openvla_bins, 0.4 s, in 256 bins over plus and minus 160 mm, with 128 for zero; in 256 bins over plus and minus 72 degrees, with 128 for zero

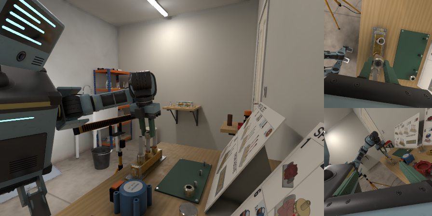R -421 15 245, 65 -2 76, 68 47 -57, 110. L -56 100 646, 9 96 27, 87 5 -49, 30. Camera 324, 0 -99 -13

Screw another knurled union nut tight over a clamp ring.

128 128 128 128 128 128 255 127 131 128 121 127 132 47
